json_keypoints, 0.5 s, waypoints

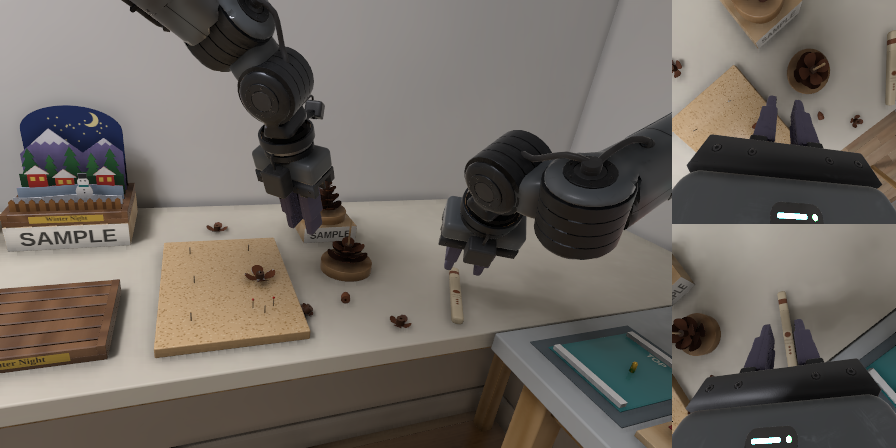R 305 -160 68, 50 -29 -81, -51 -86 -1, 30. L 411 54 97, 24 -29 -93, -76 -64 0, 22. Base. Camera -144 221 354, 85 -33 -41, -32 -94 10
{"right": {"points": [244.6, -124.7, 165.6, 318.0, -138.3, 68.4, 292.1, -181.5, 67.9]}, "left": {"points": [382.1, 88.9, 208.0, 395.0, 40.8, 96.8, 427.5, 68.1, 96.8]}, "base": [0.0, 0.0, 0.000]}

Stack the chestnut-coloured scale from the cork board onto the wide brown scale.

{"right": {"points": [244.6, -124.5, 165.4, 318.1, -138.2, 68.1, 292.2, -181.4, 67.7]}, "left": {"points": [365.0, 145.6, 176.6, 385.7, 100.3, 65.3, 413.3, 133.3, 65.3]}, "base": [0.0, -0.2, 0.000]}
